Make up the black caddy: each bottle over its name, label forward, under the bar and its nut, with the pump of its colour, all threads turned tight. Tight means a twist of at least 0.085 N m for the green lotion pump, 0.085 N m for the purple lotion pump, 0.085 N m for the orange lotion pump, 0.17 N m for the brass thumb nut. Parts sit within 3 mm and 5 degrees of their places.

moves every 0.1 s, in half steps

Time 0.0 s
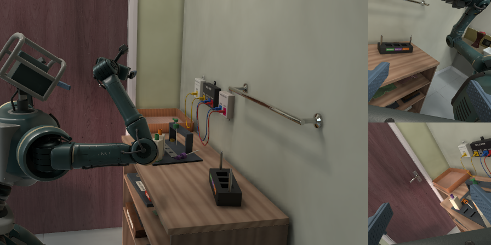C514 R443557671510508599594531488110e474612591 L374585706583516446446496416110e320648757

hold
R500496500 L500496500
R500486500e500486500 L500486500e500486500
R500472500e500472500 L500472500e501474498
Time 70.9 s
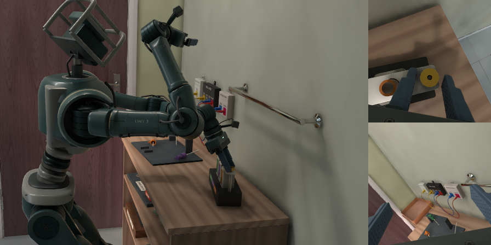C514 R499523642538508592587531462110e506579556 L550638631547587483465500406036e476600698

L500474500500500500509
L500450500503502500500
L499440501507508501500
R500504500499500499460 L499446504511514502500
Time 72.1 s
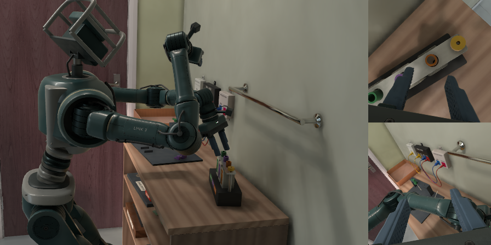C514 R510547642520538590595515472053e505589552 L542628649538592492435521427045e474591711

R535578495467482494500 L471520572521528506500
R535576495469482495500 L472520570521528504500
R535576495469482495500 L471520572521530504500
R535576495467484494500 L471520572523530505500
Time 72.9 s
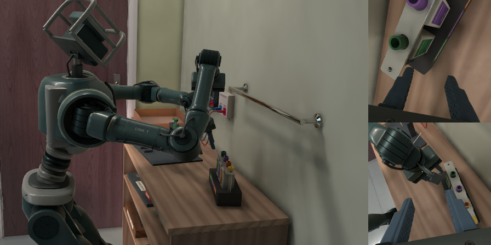C514 R525581639503576565600499497045e505593555 L530637681533594508410533471045e463590733

R538574492467482494500 L472520570521530506500
R537574490467482494500 L472520570523530505500
R535572492469484495500e505488513 L474518572521528504500
R538574492467484494500e505476510 L474518572521528504500
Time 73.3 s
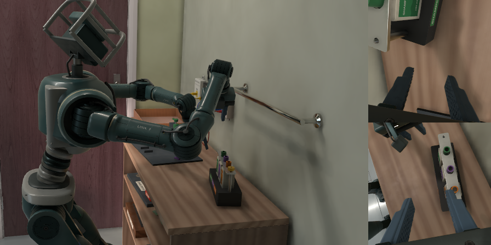C514 R533598637498589545599497512045e507592558 L524641697532593517405532498045e455590743

R539572490469484492500e505478513 L472518570521528504500
R538570492470482494500e506490525 L472518570521530504500
R539572490469482495500e507500534 L474518572523530505500
R537568490470482494500e508500538 L475518570523528505500
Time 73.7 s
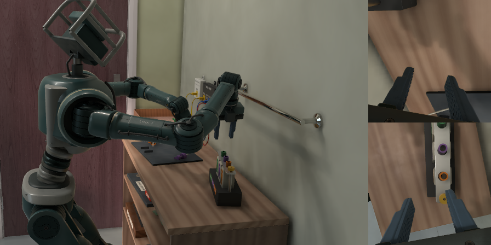C514 R542614635497597522596497526045e508590564 L518645712533591525407528524045e446589751

R535564492471484492500e507486531 L475518570521528504500
R531554493476488494500e505482527 L474518569521528504500
R522540494481490496500 L475518570521528504500
R515530495486492498500 L475518570521528504500
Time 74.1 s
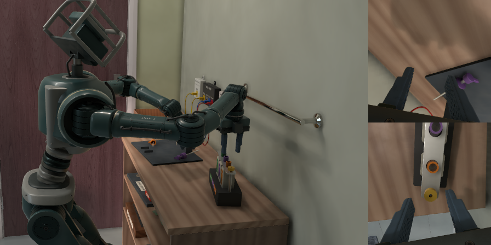C514 R548626633499600504593499537045e509587570 L512649728537587532414519548045e435589757

R508516497 L474520569521530504500
R503504500 L475518567520528505500
L478516561520524505500
R500500500500500500500 L482514554519522504500
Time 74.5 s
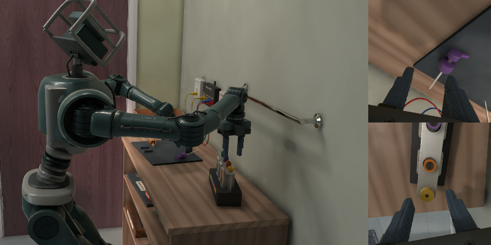C514 R550628633500600500592500538045e509588571 L507653743541583537426507567045e424589762

L486510541513518501500
L490506529508512500500
R500500500 L493504516504506501500
L499502504501502501500
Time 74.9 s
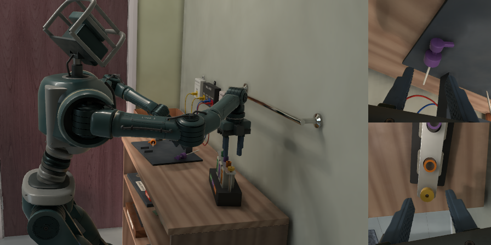C514 R549628633500600500592500538045e509588571 L504655749544581539433501574045e418589764

hold
hold
R498518490497500500492
R497536480
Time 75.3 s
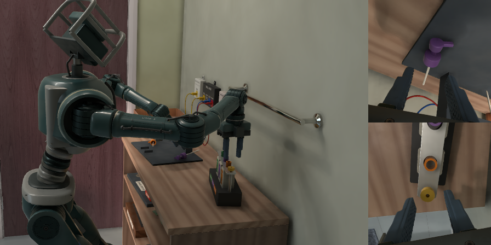C514 R549630631500600499592501538037e509588571 L504655750544581539433501574045e418589764

R498544482
R498540490
R498534496
R500526500
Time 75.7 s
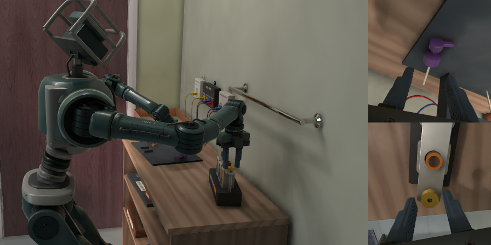C514 R549638629500600499592501538037e508593568 L504655749544581539433501574045e418589764

R500514500
R500504500
hold
R500500500500500500477
hold
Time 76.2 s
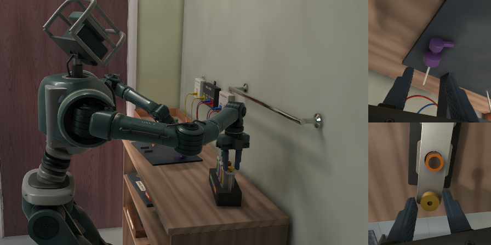C514 R549640629500600499592501538032e508593568 L504655749544581539433501574045e418589764

hold
hold
hold
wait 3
R500500500500542500500
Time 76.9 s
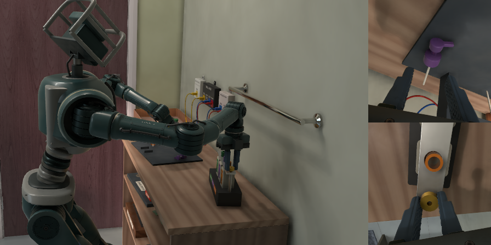C514 R549640629500600499592501538023e508593568 L504655749544581539433501574045e418589764

R500500500500584500500
R500500500500600500500
R500500500500598500500
R500500500500600500500
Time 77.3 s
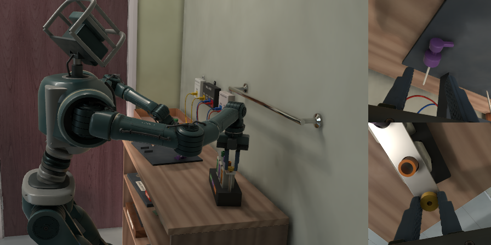C514 R549640629499600499596500471023e508594568 L504655749544581539433501574045e418589764

R500500500501600499500
R500500500501600499500
R500500500500600500500
R500500500501600499500
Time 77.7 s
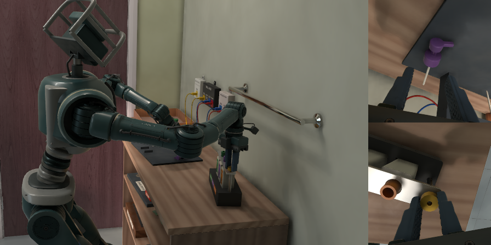C514 R549640629499600499550499413023e508596569 L504655749544581539433501574045e418589764

R501500499501600499500
R501500499500598500500
R501500499501600499500
R501500499501600499500
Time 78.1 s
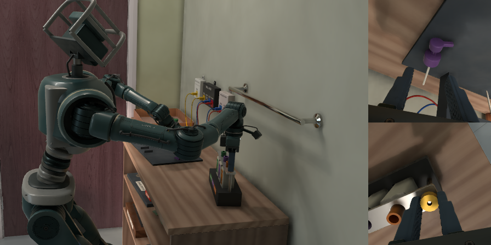C514 R549640630499600499477499403023e508597569 L504655750544581539433501574045e418589764

R501500499501600499500
R501500499501600499500
R501500499501600499500
R501500499501602499500e497516503
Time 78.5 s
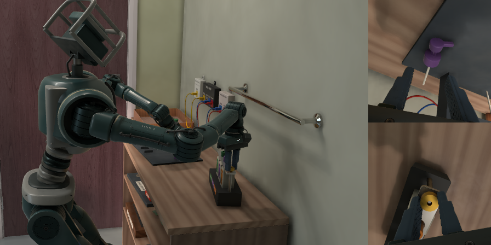C514 R549640630499600499416499445023e508599569 L504655750544581539433501574045e418589764

R501500499501600499500
R501500499500600497500
R501500499500594497500
R501500499500558497500
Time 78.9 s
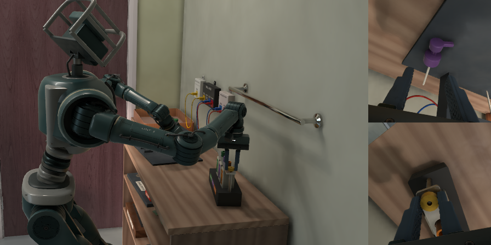C514 R549640630499600499401499516023e507602571 L504655750544581539433501574045e418589764

hold
hold
hold
R500500497499498499512
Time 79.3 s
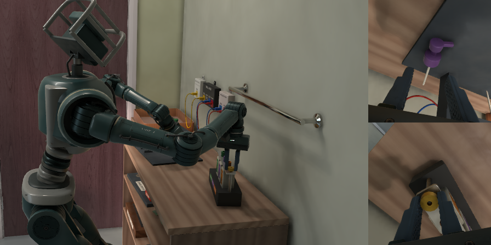C514 R549640630499600499403499525023e507602571 L504655750544581539433501574045e418589764

R500500497499488499500
R500500500501452499500
R501500501501414499500
R501500501500394500500
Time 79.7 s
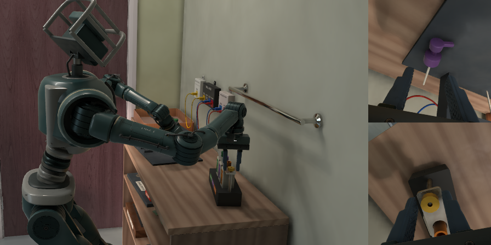C514 R549640629500600499400500490035e507601570 L504655749544581539433501574045e418589764

R499500501500392500500
R499500501500394500500
R500500500500394500500
R500500500500392500500
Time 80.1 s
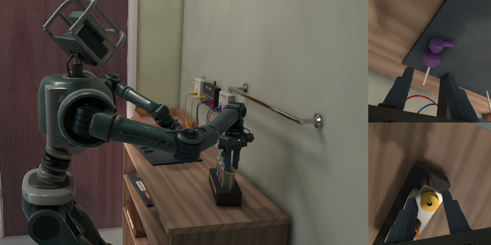C514 R549640629499600499438499421035e508599569 L504655749544581539433501574045e418589764

R500500500500392500500
R500500500500392500500
R500500500500394500500
R500500500500394500500
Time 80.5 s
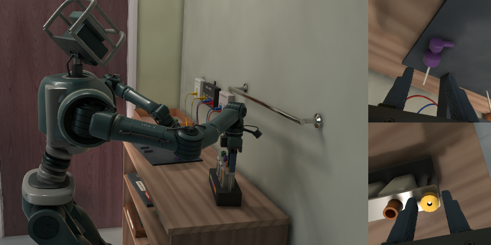C514 R549640630499600499515500401035e508597569 L504655749544581539433501574045e418589764

R500500500501392501500
R500500500501394501500
R500500500500394500500
R500498500500394500500
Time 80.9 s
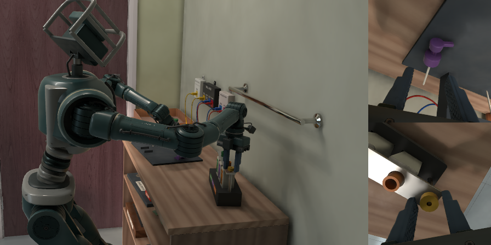C514 R549640629498600499582501443035e508595568 L504655749544581539433501574045e418589764

R500500500500394500500
R500500500500394500500
R500500500500394500500
R500500500500392500500
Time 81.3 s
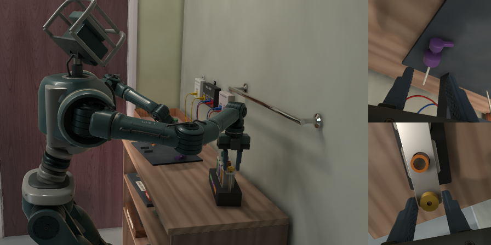C514 R549640629499600499598502519035e508593568 L504655749544581539433501574045e418589764

R500500500500392500500
R500500500501392501500
R500500500501392501500
R500500500500392500500
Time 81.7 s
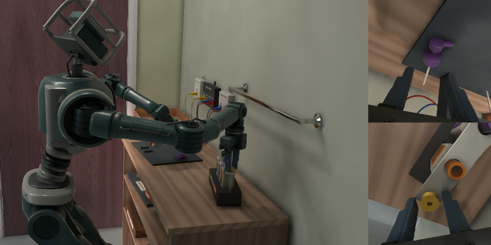C514 R549640629499600499553502585035e508592568 L504655749544581539433501574045e418589764

R500500500499392499500
R500500500500394500500
R500500500500396500500
R500500500500394500500
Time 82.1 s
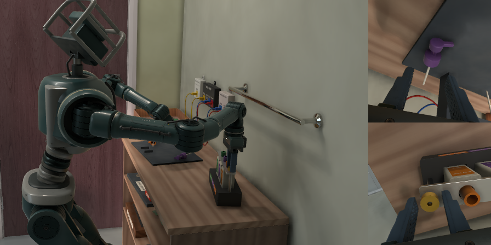C514 R549640629500600499475501597035e509591567 L504655749544581539433501574045e418589764

R500500500500402500479
R500500500500440500500
R500500500500492500500
R500500500499546501500
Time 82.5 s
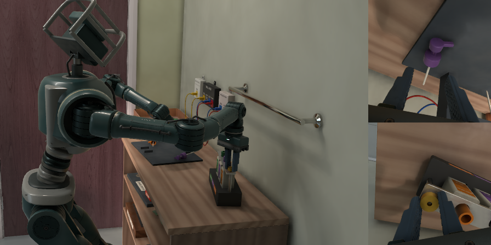C514 R549640629500600499437501577024e509590567 L504655749544581539433501574045e418589764

R500500500500588500500
R500500500500604500500
R500500500500608500500
R500500500500608500500
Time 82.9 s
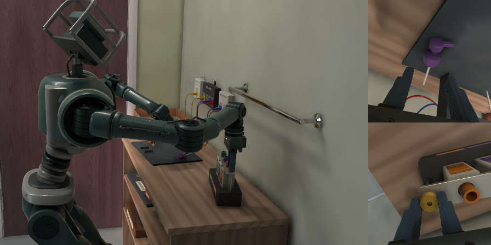C514 R549640629499600499504501600024e509591568 L504655749544581539433501574045e418589764

R500500500500608500500
R500500500500608500500e499512501
R500500500500608500500
R500500500500608500500
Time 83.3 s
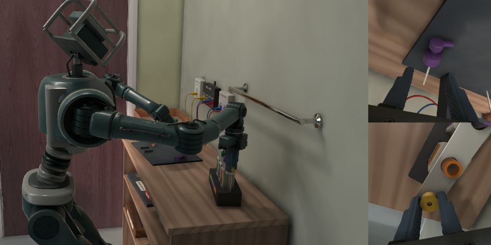C514 R549640629499600499576502565024e508593568 L504655750544581539433501574045e418589764

R500500500500606500500
R500500500500608500500
R500500500500608500500
R500500500500608500500
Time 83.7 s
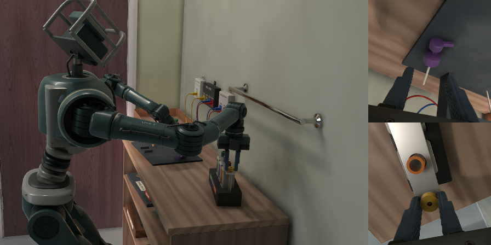C514 R549640630499600499599501490024e508594568 L504655749544581539433501574045e418589764

R500500500500606500500
R500500500500608500500
R500500500500608500500
R500500500500608500500
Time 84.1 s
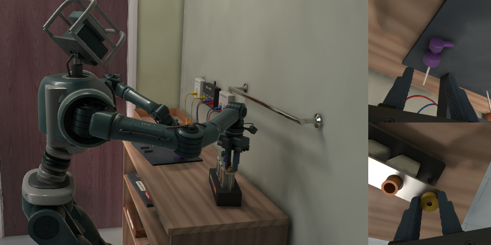C514 R549640630499600500561501421024e508596568 L504655749544581539433501574045e418589764

R500500500500606500500
R500500500500606500500
R500500500500608500500
R500500500500608500500
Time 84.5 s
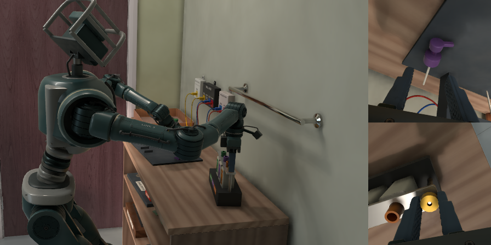C514 R549640630499600500484500401024e508597568 L504655749544581539433501574045e418589764

R500500500500606500500
R500500500500608500500
R500500500500608500500
R500500500500608500500e497516506
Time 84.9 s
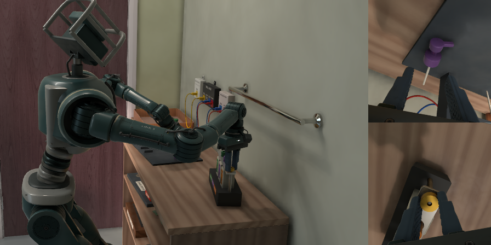C514 R549640630500600500418500443024e508599569 L504655749544581539433501574045e418589764

R500500500500608500500
R501500499500608500500
R501500499500602500500
R501500499500564500500
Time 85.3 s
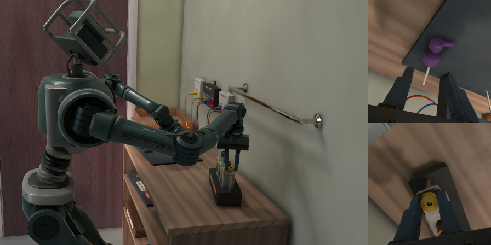C514 R549640630500600499402500519024e507602570 L504655750544581539433501574045e418589764

R500500500500522500500
hold
hold
R501500499500496500511
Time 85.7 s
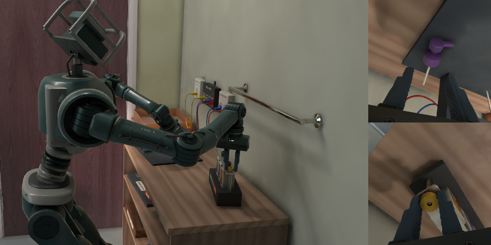C514 R549640630500600499404500529024e507602570 L504655749544581539433501574045e418589764

R501500499500488500500
R500500500500452500500
R499500501500412500500
R500500500497394500500
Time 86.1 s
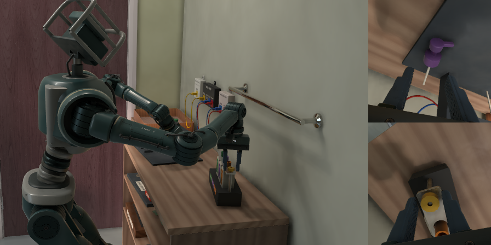C514 R549640629500600499400500493035e507601570 L504655749544581539433501574045e418589764

R500500500497392500500
R500500500500392500500
R500500500500392500500
R500500500500392500500
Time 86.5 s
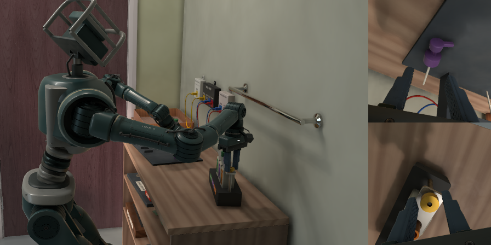C514 R549640629500600499437499423035e508599569 L504655749544581539433501574045e418589764

R500500500500392500500
R500500500500390500500
R500500500500390500500
R500500500497392500500
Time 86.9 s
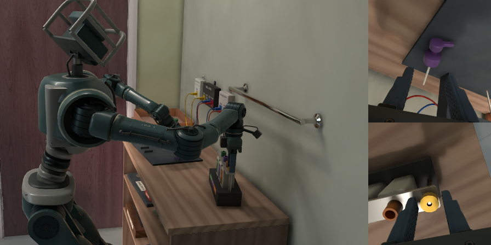C514 R549640629500600500514500401035e508597568 L504655749544581539433501574045e418589764

R500500500499394499500
R499500501500392500500
R500500500499392501500
R500500500499392501500
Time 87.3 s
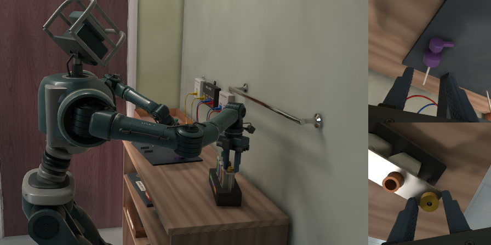C514 R549640629500600499581499442035e508595568 L504655749544581539433501574045e418589764

R500500500500392500500
R500500500500390500500
R500500500500390500500
R500500500500390500500
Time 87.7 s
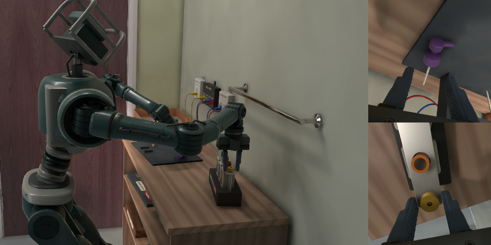C514 R549640629500600499598500520035e508593567 L504655749544581539433501574045e418589764

R500498500500392500500
R500498500499392501500
R500500500497392500500
R500502500500392500500
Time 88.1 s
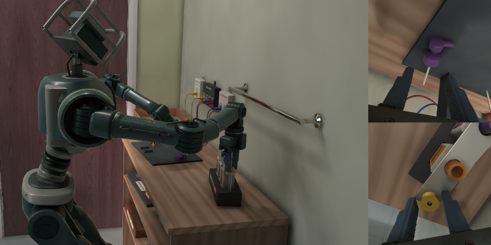C514 R549640629500600499552501585035e508592567 L504655749544581539433501574045e418589764

R500500500500390500500
R501500499500392500500
R500500500500392500500
R500500500500392500500
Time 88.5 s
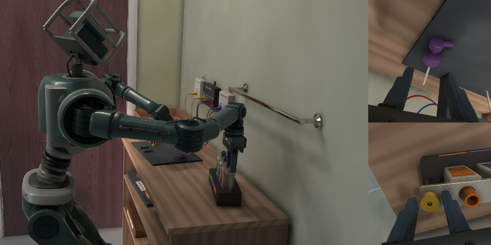C514 R549640629500600500473500596035e508591567 L504655749544581539433501574045e418589764

R500500500497400500480
R500500500497440500500
R500500500500490500500
R500500500500546500500
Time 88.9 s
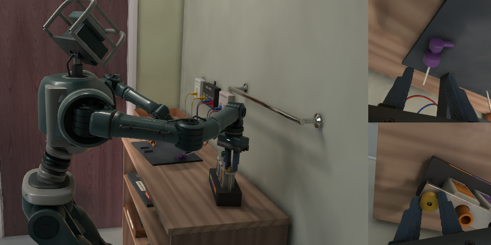C514 R549640629500600499434501575023e509590567 L504655750544581539433501574045e418589764

R500500500500588500500
R500500500501606499500
R500500500501608499500
R500500500501608499500
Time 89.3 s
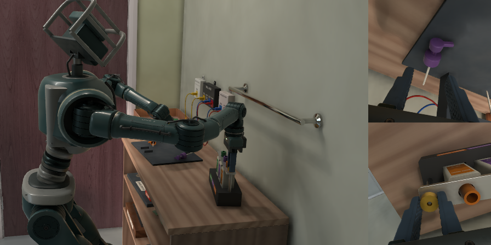C514 R549640629499600499501501600023e509591568 L504655750544581539433501574045e418589764

R500500500501608499500
R500500500501608499500
R500500500501608499500
R500500500501608499500e499514499
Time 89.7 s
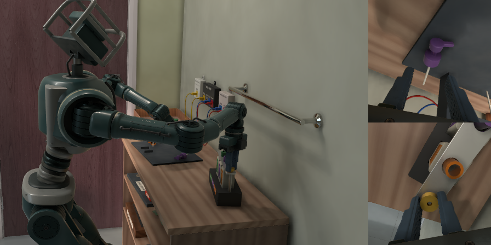C514 R549640629499600499574502568023e508592568 L504655749544581539433501574045e418589764

R500500500501608499500
R500500500500608497500
R500500500500608497500
R500500500500610497500
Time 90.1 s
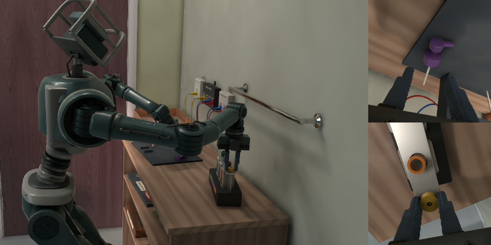C514 R549640629499600499600501492023e508594568 L504655749544581539433501574045e418589764

R500500500500608497500
R500500500500606497500
R500500500500608497500
R501500499500608497500
